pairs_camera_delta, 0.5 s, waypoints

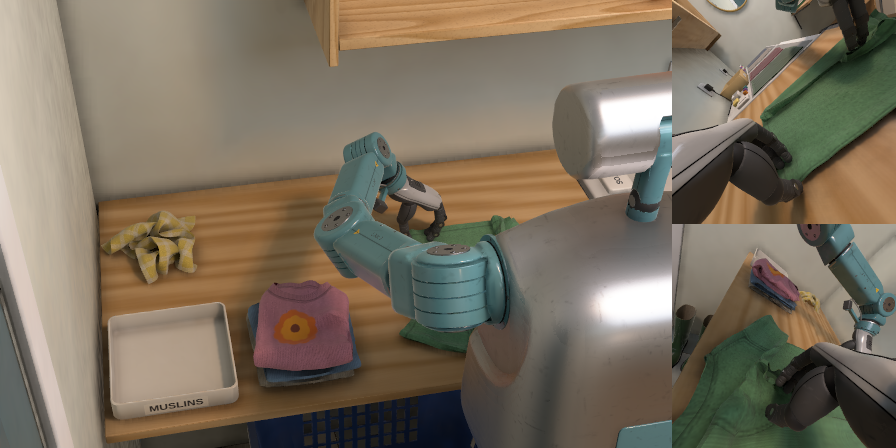R 322 142 1705, -1 77 63, -94 -22 25, 27, tips 15 26 124, 21 68 125, 4 68 125. L 160 21 1880, -1 77 64, -97 15 -19, 27, tips 15 -26 125, 21 -67 125, 4 -68 125. Base. Camera 1234, 1 -77 -64

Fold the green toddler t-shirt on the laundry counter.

R: position x=-43 y=-6 z=+12 rotation rx=+0.4 ry=-1.8 rz=-0.7 grip=+1 thumb thumb_x=+0 thumb_y=+0 thumb_z=+0 index index_x=+0 index_y=+0 index_z=+0 middle middle_x=-1 middle_y=+0 middle_z=+0 | L: position x=-1 y=+2 z=+1 rotation rx=-0.1 ry=-0.2 rz=+0.1 grip=+1 thumb thumb_x=+0 thumb_y=+0 thumb_z=+0 index index_x=+0 index_y=+0 index_z=+0 middle middle_x=+0 middle_y=+0 middle_z=+1 | base forward=+0 left=+0 turn_left=+0.0
